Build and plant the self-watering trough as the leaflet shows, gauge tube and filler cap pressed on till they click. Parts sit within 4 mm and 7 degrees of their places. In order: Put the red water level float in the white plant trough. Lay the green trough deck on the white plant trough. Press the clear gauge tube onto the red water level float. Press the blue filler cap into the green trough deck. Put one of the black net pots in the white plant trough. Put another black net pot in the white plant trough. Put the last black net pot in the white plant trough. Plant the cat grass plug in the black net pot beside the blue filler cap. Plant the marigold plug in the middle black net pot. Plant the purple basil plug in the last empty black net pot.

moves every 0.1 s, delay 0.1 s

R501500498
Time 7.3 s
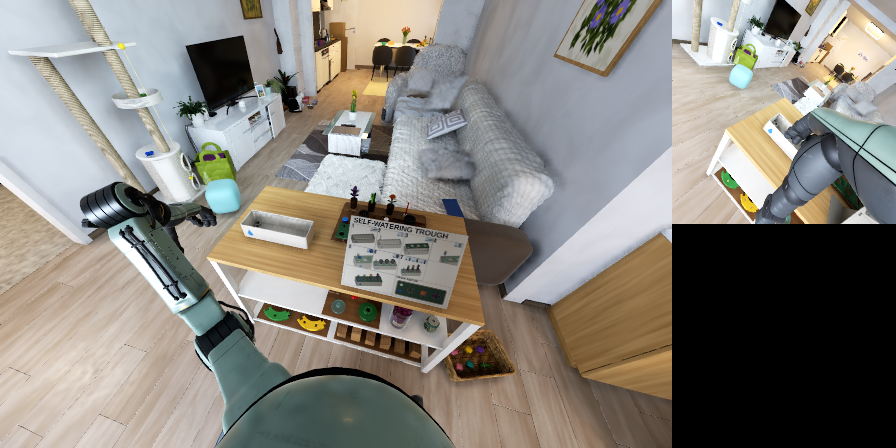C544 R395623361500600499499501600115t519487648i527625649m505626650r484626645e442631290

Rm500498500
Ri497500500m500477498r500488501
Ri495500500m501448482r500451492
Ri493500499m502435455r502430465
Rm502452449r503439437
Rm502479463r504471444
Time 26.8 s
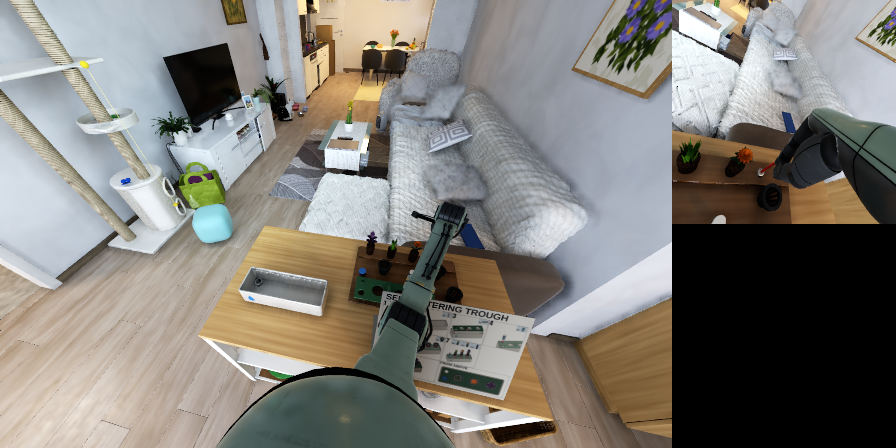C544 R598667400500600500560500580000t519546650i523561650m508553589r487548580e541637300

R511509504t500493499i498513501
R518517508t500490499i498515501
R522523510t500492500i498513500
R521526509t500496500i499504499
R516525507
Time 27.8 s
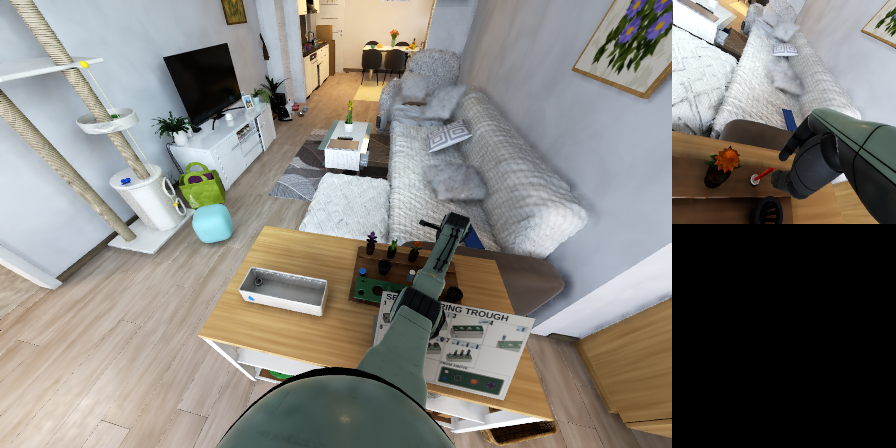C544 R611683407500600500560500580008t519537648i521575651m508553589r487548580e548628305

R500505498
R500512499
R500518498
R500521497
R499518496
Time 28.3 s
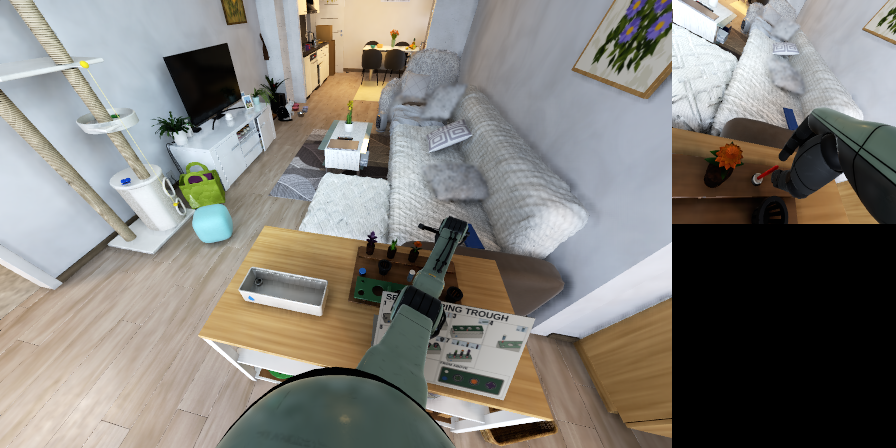C544 R611689407500600500560500580007t519538648i521575651m508553589r487548580e548628305

R498511496
R498505496
hold
hold
Rt500501500i500498500
R499500497t500504500i501495500
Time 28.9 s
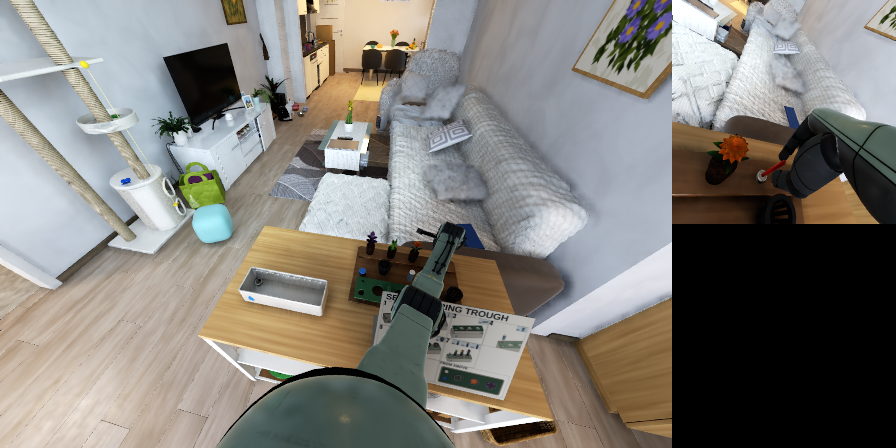C544 R611694407500600500560500580007t519538648i521575651m508553589r487548580e548627305

Ri501495500
Rt500504500i501494500
R498499496t500504500i500494500
Ri500494500
Rt500504500i501494499
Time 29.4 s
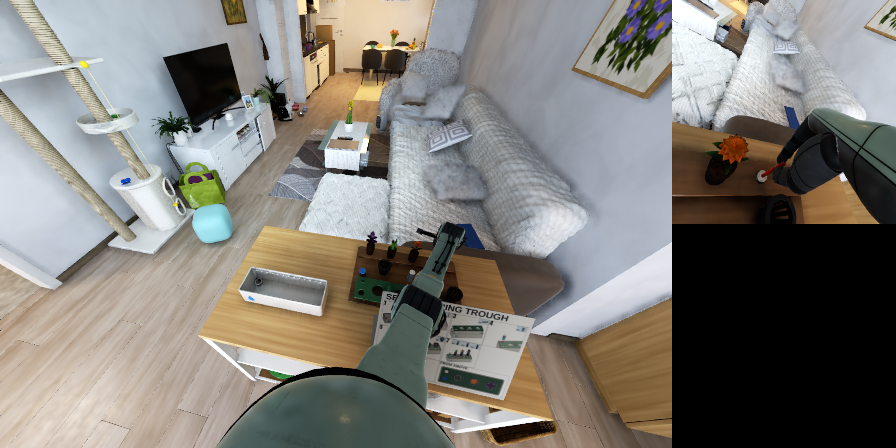C544 R611694407500600500560500580000t519543649i522567651m508553589r487548580e548627305

Rt500501500i500496499
Rt501503499i501495498m500500498r500500497
Rm500500496r500500496
Rt501506499i501495499
Rm500500496r500500497
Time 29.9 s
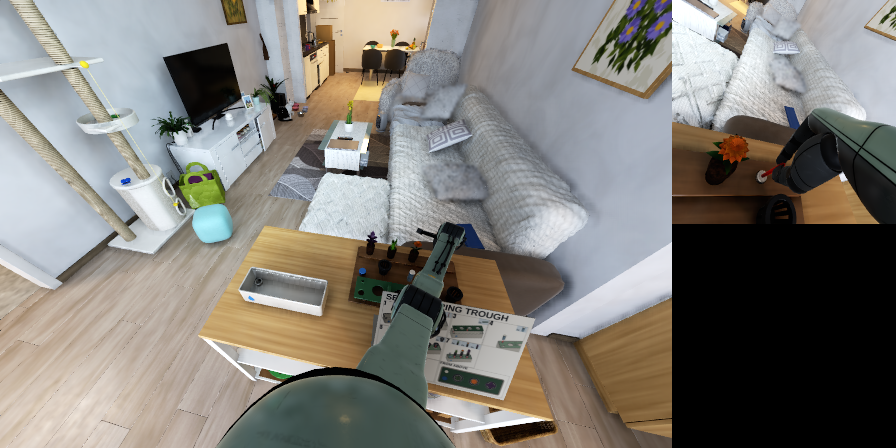C544 R611694407500600500560500580000t520543649i522565651m508553586r487548576e548627305

hold
Ri501494498m500500498r500501498
hold
hold
hold
R498498496
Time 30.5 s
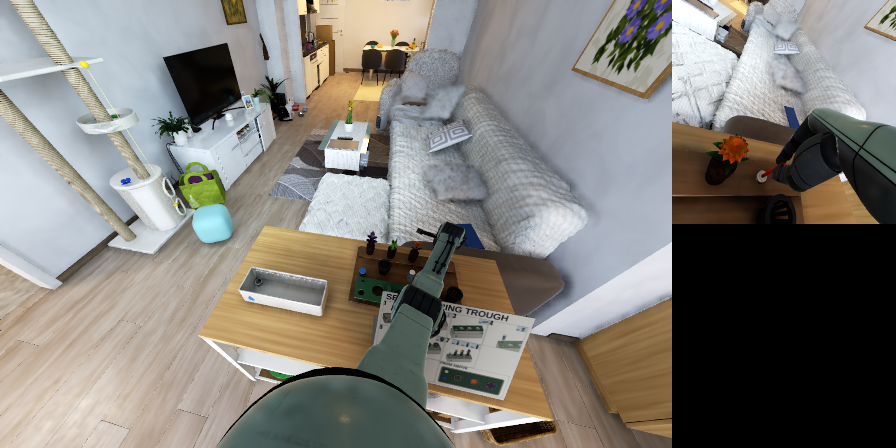C544 R611694407500600500560500580000t520543649i522565651m508553583r487549574e548627305

R498493497
R499487497
R499479497
R497474495
R493471492
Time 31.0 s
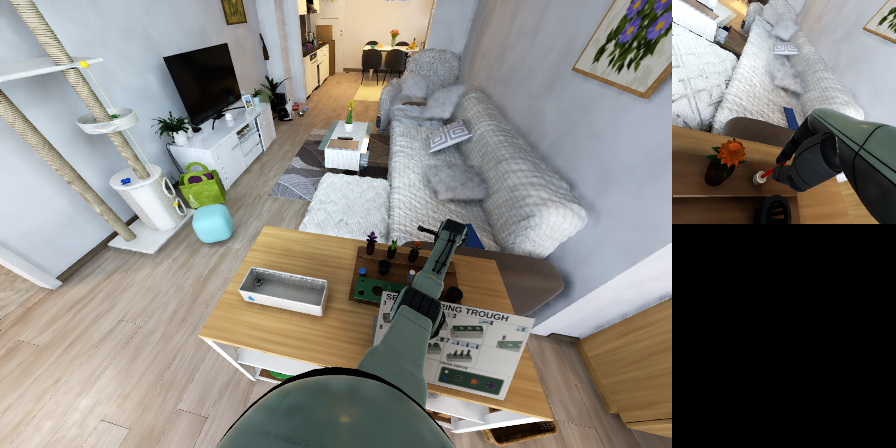C544 R611687407500600500560500580000t520543649i522565651m508553583r487549574e547629304

R489472488
R485473486
R479475484
R472478483
R466481483
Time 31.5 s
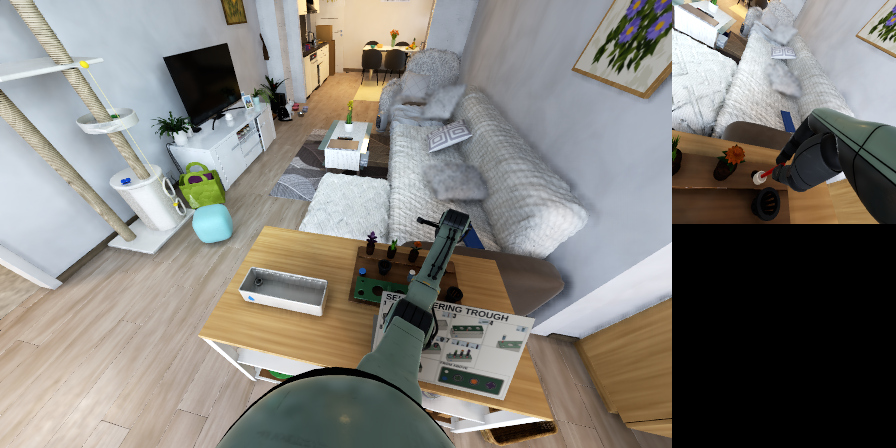C544 R602672400501600501560499580000t520543649i522565651m508553583r487549574e541639298

R457484484
R450488487
R446492491
R445495494
R444497497
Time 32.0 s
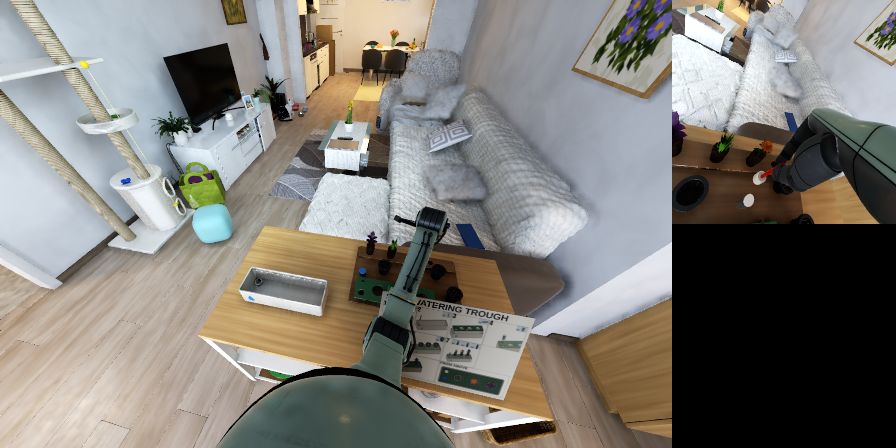C544 R577665393501600501560499580000t520543649i522565651m508553583r487549574e528648293

R444499498
R444500498
R444501497
R444502497
R444501496
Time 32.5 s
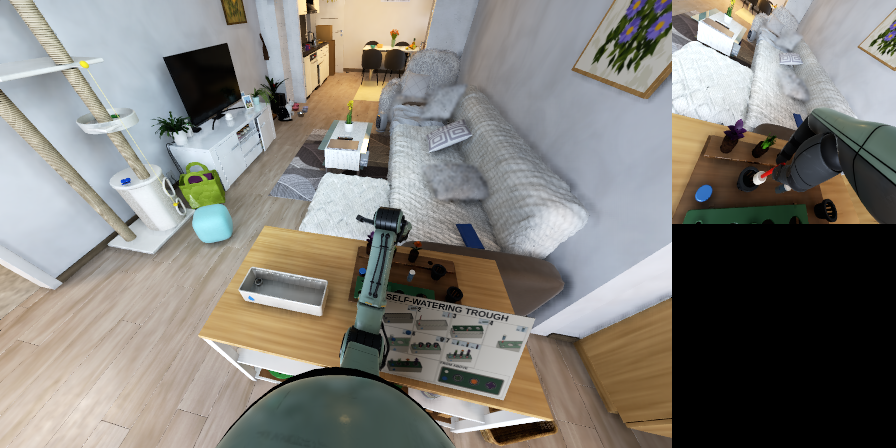C544 R546664392501600501560499580000t520543649i522565651m508553583r487549574e513653290

R444501495
R444500494
R445501493
R446500492
R446500492
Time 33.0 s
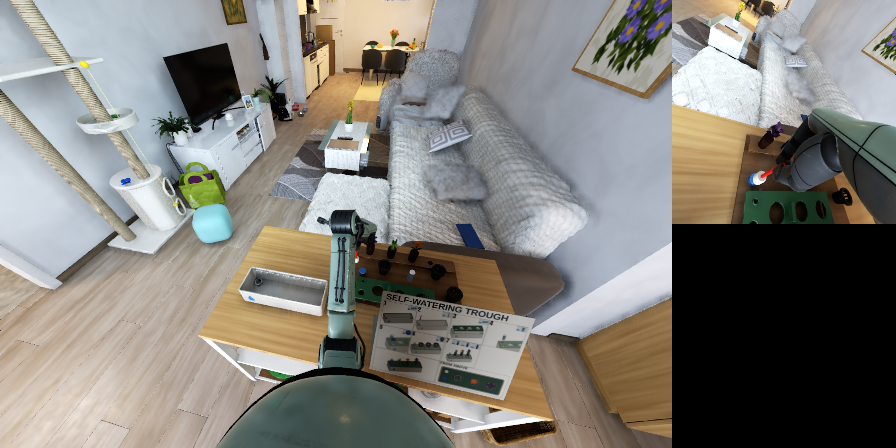C544 R519664390501600501560499580000t520543649i522565651m508553583r487549574e503656288

R445500492
R445500491
R446499491
R446499493
R446499493
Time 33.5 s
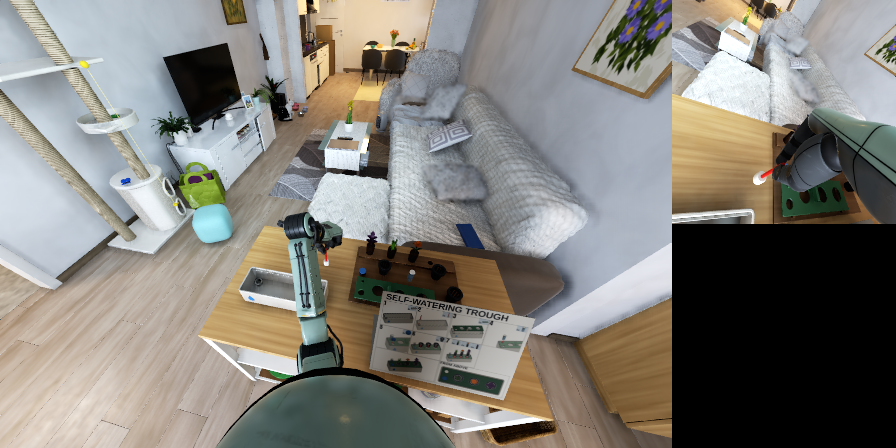C544 R485664385500600501560499580000t520543649i522565651m508553583r487549574e487655286

R446498494500499501500
R446499494
R446500495
R445500495
R445502495
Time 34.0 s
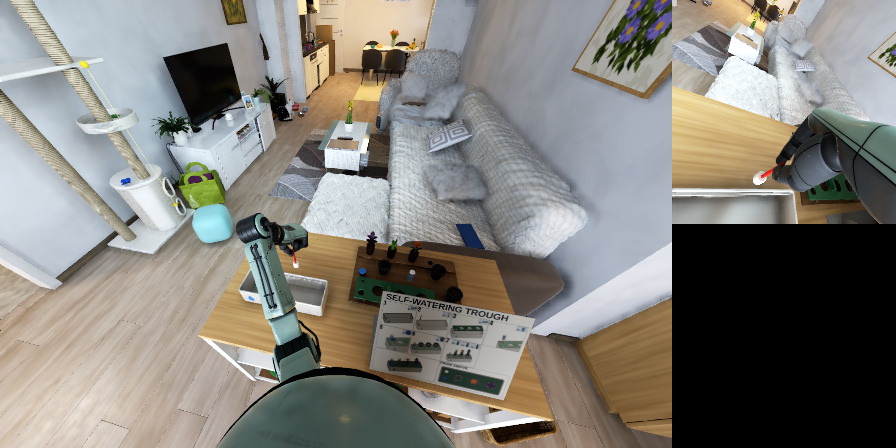C544 R458663383500600501560500580000t520543649i522565651m508553583r487549574e476652287

R446504496
R446506496
R448508496500499500500
R452511497
R461513497
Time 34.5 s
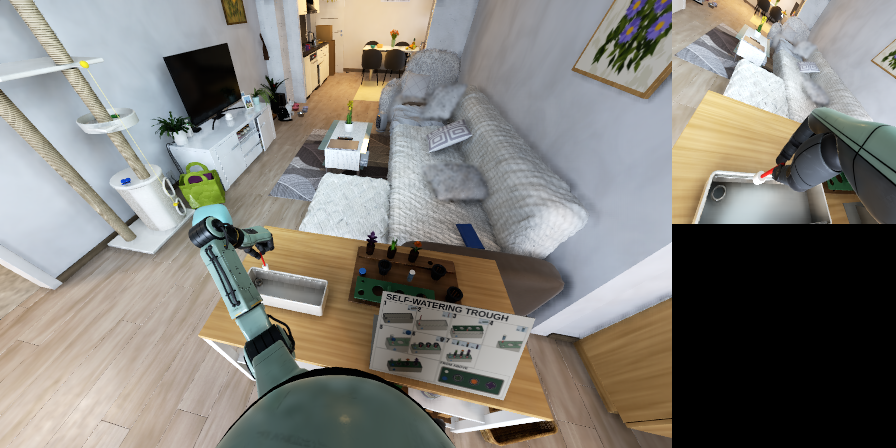C544 R428666381501600500559500580000t520543649i522565651m508553583r487549574e461645289

R476513498
R489510498
hold
R501501499
hold
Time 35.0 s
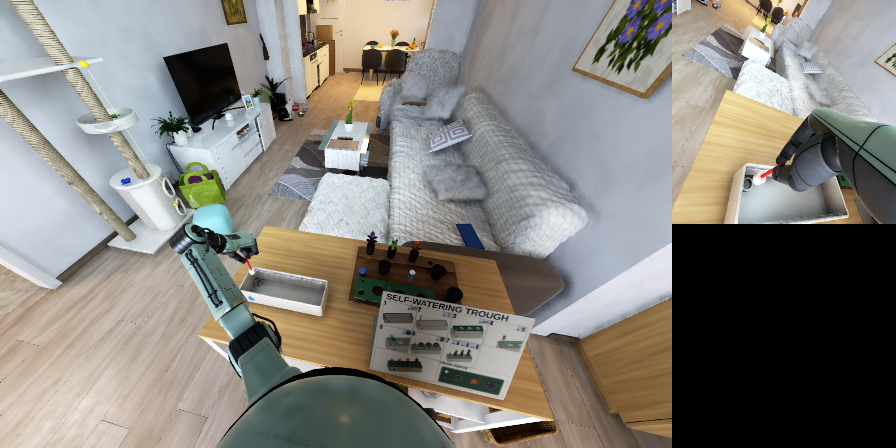C544 R415671380500600500559500581000t520543649i522565651m508553583r487549574e455642288

hold
hold
hold
R501500498
hold
R500500498
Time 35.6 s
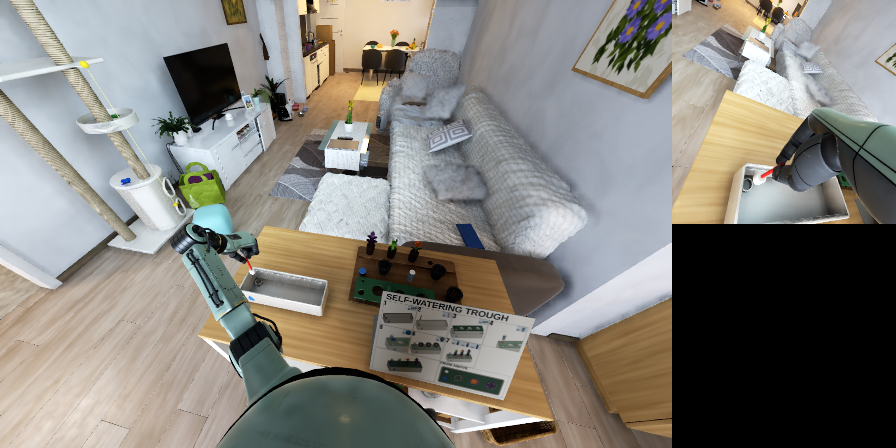C544 R416672380500600500559500581000t520543649i522565651m508553583r487549574e455642288

hold
hold
R503505502499500500500
R504510504
R503513503499500501500
R501517500
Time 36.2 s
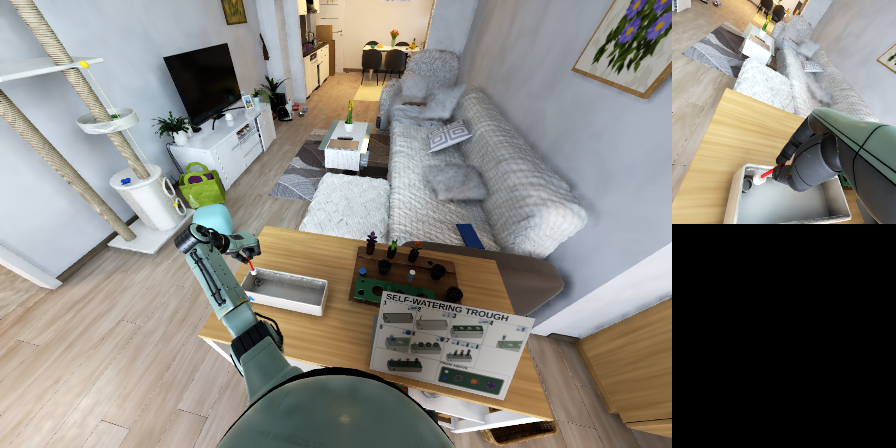C544 R417675382500600498559502581000t520543649i522565651m508553583r487549574e456642289

R501525498
R500531498
R500527498
R501519498
R501509498
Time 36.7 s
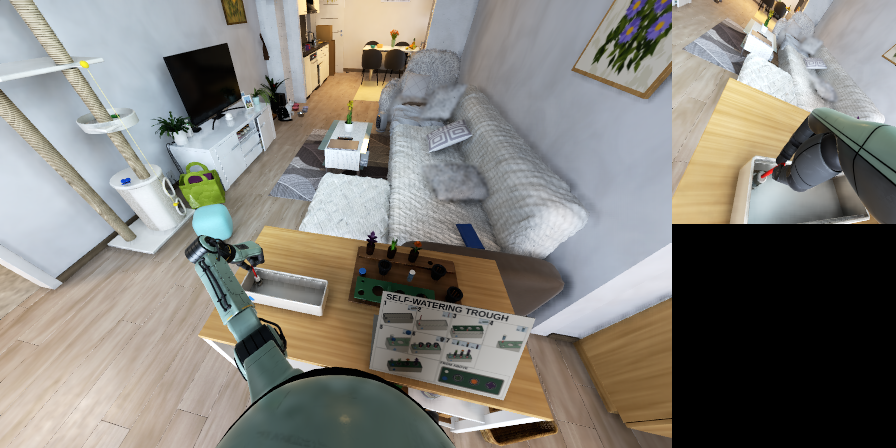C544 R417688381500600498559502581000t520543649i522565651m508553583r487549574e458644287

hold
R500500499
hold
hold
hold
R501501498
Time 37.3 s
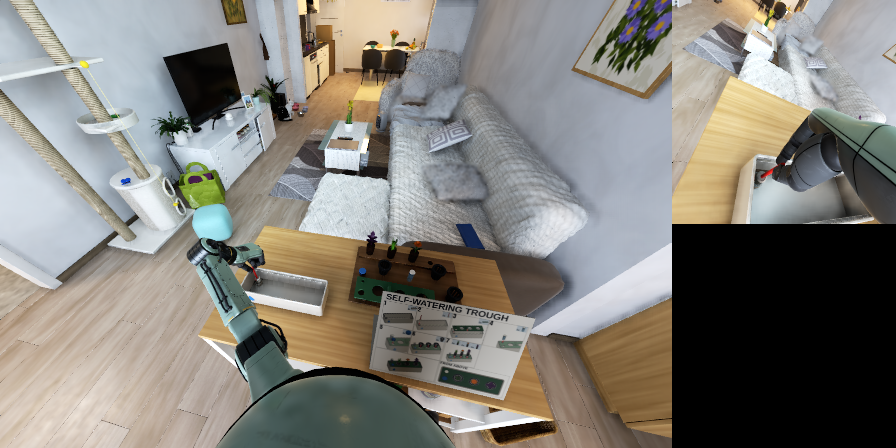C544 R417689382499600498559502581000t520543649i522565651m508553583r487549574e458645287

R501504498
R500506499
R500508499
R500509498
R501508498
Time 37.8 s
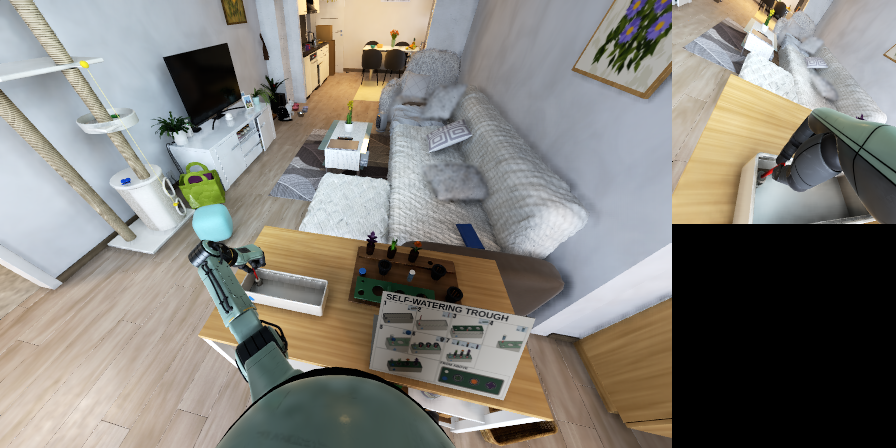C544 R417693382499600498559502581000t520543649i522565651m508553583r487549574e459645287

R501506498
hold
hold
R500500499
hold
Rt501504499i500497499m500500499
